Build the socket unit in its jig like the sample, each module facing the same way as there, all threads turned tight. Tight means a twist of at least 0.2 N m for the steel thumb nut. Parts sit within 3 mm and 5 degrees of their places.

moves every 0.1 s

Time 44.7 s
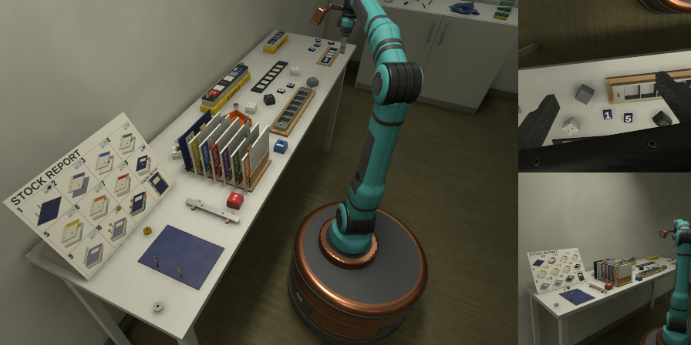C545 R594658599500600500468500405110

R501499499
R497498492
R490497482501500501500
R481495466503499503500
R473493453505498506500
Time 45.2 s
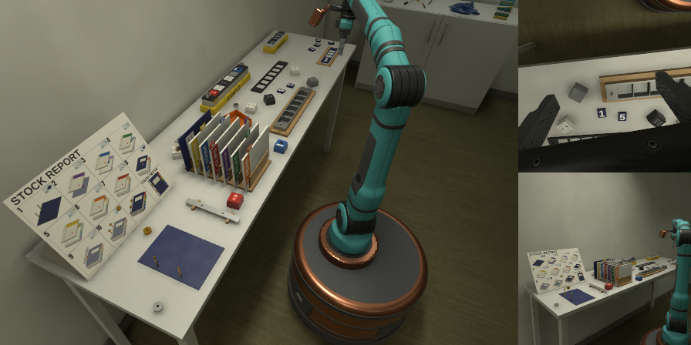C545 R590658593498600502468501405110

R468493443507498509500
R464493439510497512500
R463498437512497514500
R463505437513497515500
R464513438512497515500
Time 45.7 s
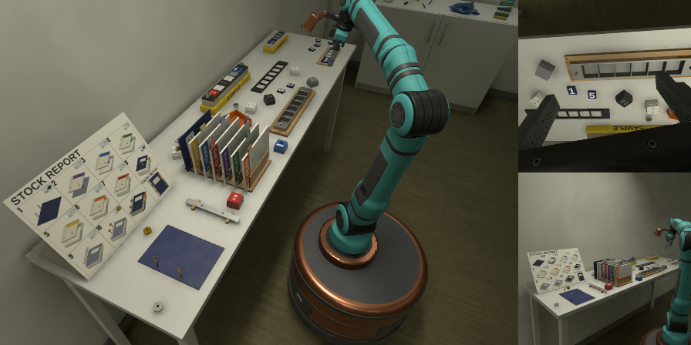C545 R574657569482597516471511405110

R464519440511497514500
R467522444509498511500
R471521451507498508500
R479517463504499505500
R487511476
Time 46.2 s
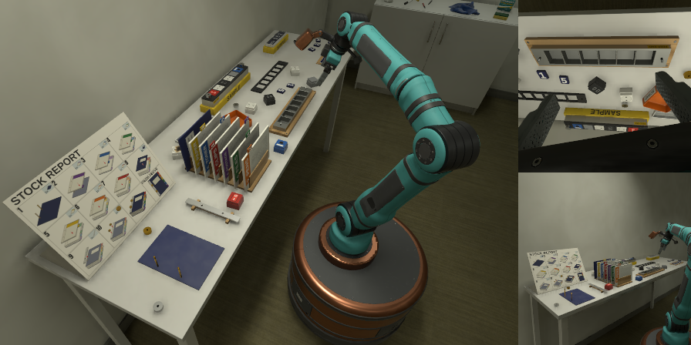C545 R562665550470592526472518406110

R493506488
hold
hold
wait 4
R502498499
hold
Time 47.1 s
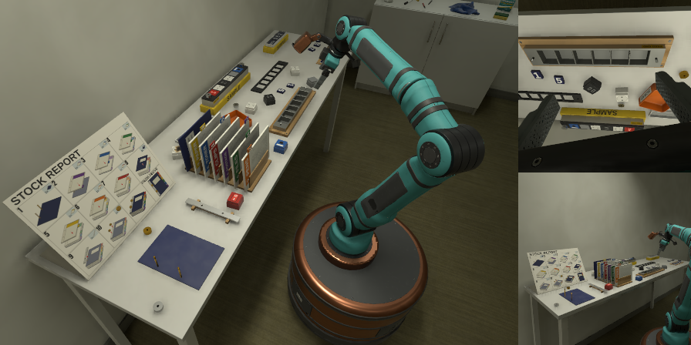C545 R560667547469591526472518406110

hold
hold
R500499499500500500460
R494499489501500499460
R486499477501499498460
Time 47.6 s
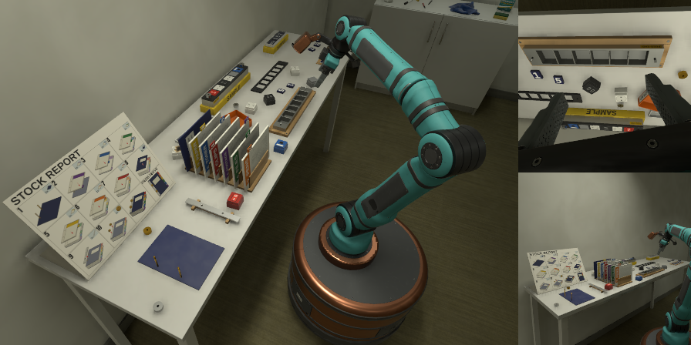C545 R560666546469591526472518406089

R479498466502498497475
R475498460503496495500
R473497457503495494500
R472497454503492495500
R470497452502489496500
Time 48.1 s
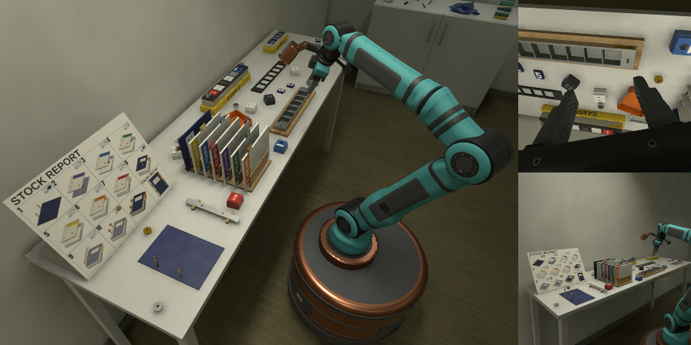C545 R548666529475593528480524405064

R468497449501485497500
R465497446500482498500
R463498443499479499500
R462498441499478500500
R462498440499477501500
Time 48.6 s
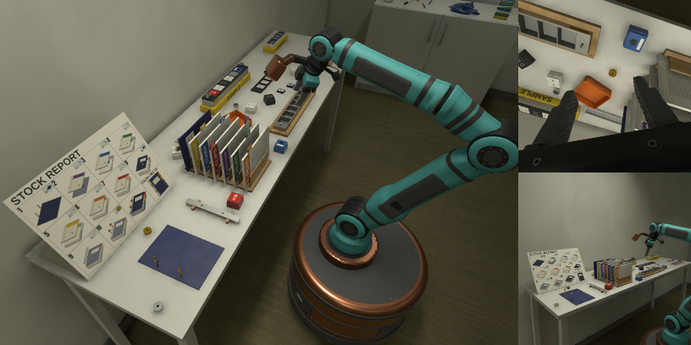C545 R533665506471593523506525403064

R461498439498476501500
R460498438498476501500
R459498437498476501500
R458498435499475501500
R457498434499475501500
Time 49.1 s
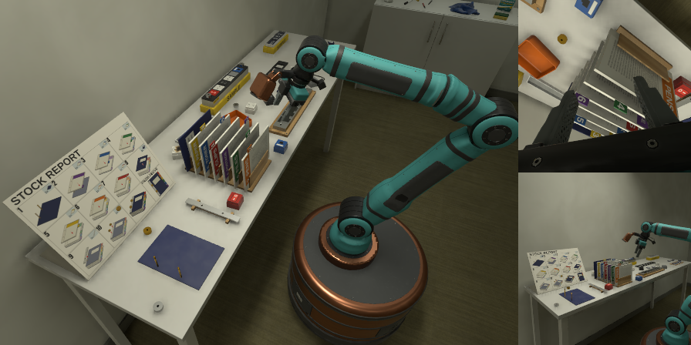C545 R516664481465593511538525411064

R456498432500474501500
R456499431500474501500
R455500430501474501500
R455503431501474501500
R456508431501474501500
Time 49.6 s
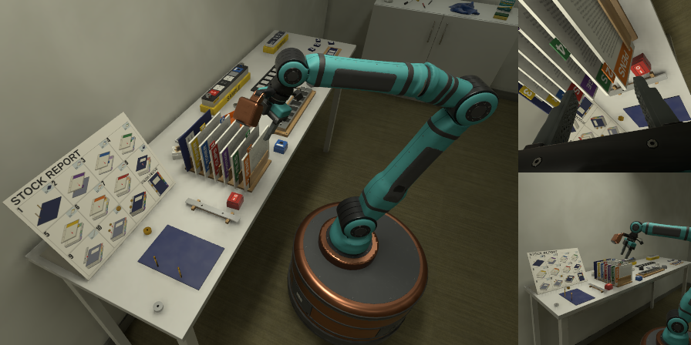C545 R497665454463593500567527431064

R458517434504475499500
R462527439508476495500
R467538448514479487500
R473546459520484479500
R480551469525488473500
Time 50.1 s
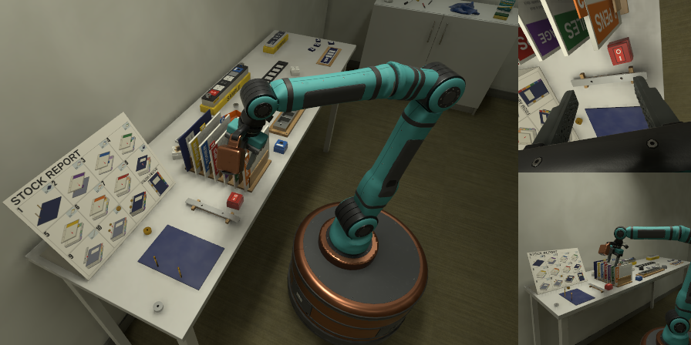C545 R483678432478597507588523458064

R486554478527492469500
R492554485525495471500
R495552490521498476500
R498542495514499483500
R500529498508500491500
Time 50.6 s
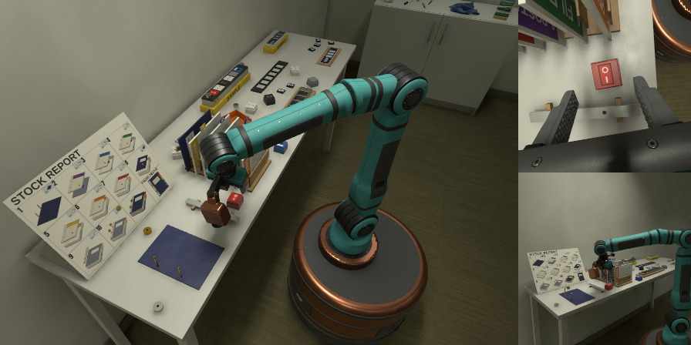C545 R479699427511593536595502468064

R501516500503500496500
hold
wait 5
R501498501
hold
hold
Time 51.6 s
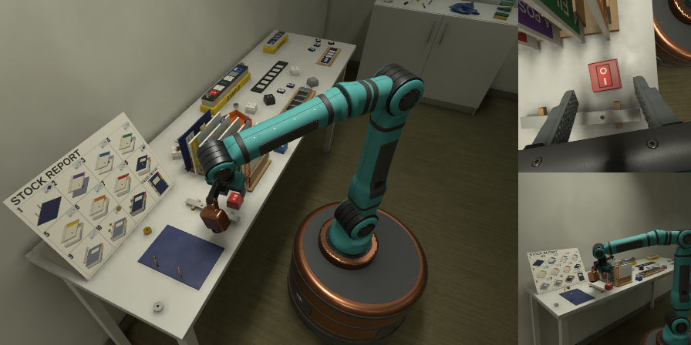C545 R479702427513592537595500468064

R503508506500501500500
R504519511500502500500
R505530515
R504533515500502500500
R504526511
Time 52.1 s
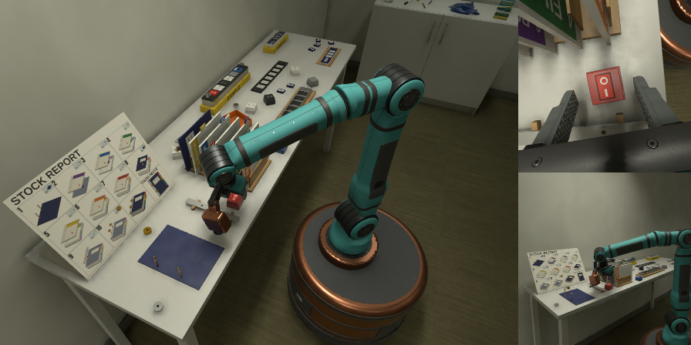C545 R480709430513592537594500466064

R503517506
hold
hold
hold
hold
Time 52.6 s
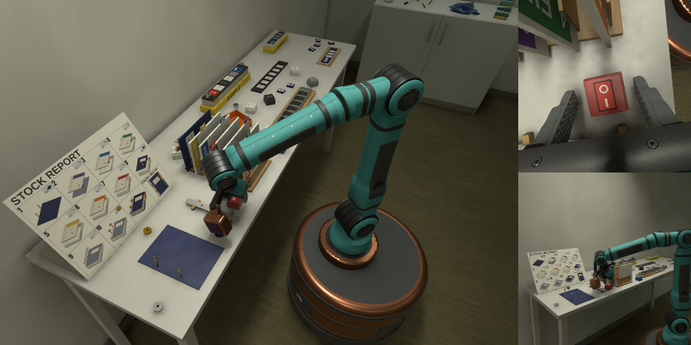C545 R481715432514592537594500465064

R501499501500501500460
R501499501500501500460
R501499501500500500460
R501499501500500500490
R501496500500500501490
R501485498499500501490
